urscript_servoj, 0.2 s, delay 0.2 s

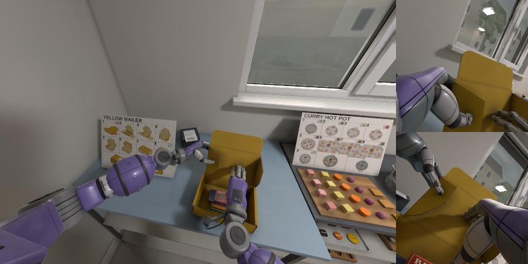R joints 22 18 -50 104 113 56 -96, 484 -47 893, 75 -5 -66, 66 -5 75, 96, tips 15 -12 123, 21 106 124, 4 108 125, -13 107 122. L joints 50 41 -50 90 109 -15 -2, 545 49 957, 8 -87 -48, -96 6 -26, 37, tips 15 -21 124, 21 -73 125, 4 -74 125, -12 -71 122. Torso joints 489. Base. Camera 138 21 1395, 78 19 -60, 24 -97 0
servoj([0.3911, 0.3177, -0.8687, 1.8188, 1.9644, 0.9695, -1.6820]) # right
rq_move(0) # right
set_thumb([0.015, -0.012, 0.123]) # right
set_index([0.021, 0.106, 0.124]) # right
set_middle([0.004, 0.108, 0.125]) # right
set_ring([-0.013, 0.107, 0.122]) # right
servoj([0.8665, 0.7134, -0.8712, 1.5682, 1.9034, -0.2675, -0.0410]) # left
rq_move(157) # left
set_thumb([0.015, -0.021, 0.124]) # left
set_index([0.021, -0.073, 0.125]) # left
set_middle([0.004, -0.074, 0.125]) # left
set_ring([-0.012, -0.071, 0.122]) # left
set_torso([0.489])
set_base([0.000, 0.000, 0.0000])

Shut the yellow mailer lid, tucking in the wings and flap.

servoj([0.3906, 0.3160, -0.8731, 1.7905, 1.9403, 0.9638, -1.6492]) # right
set_thumb([0.019, -0.027, 0.117]) # right
set_middle([0.005, 0.107, 0.125]) # right
set_ring([-0.012, 0.107, 0.121]) # right
servoj([0.8747, 0.7109, -0.8780, 1.5649, 1.8966, -0.2655, -0.0376]) # left
rq_move(205) # left
set_thumb([0.015, -0.026, 0.123]) # left
set_index([0.021, -0.069, 0.124]) # left
set_middle([0.004, -0.072, 0.125]) # left
set_ring([-0.012, -0.068, 0.122]) # left
set_base([0.000, 0.000, 0.0001])
